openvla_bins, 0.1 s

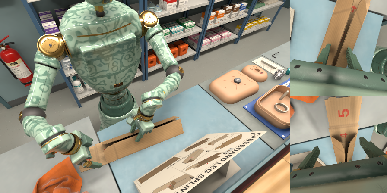R -208 227 639, 31 48 82, -50 -65 57, 110. L -46 177 727, -34 77 54, -50 -64 59, 43. Base. Camera 722, -2 -66 -75

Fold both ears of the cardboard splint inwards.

128 125 140 128 136 137 255 128 128 128 128 136 138 109 128 128 128
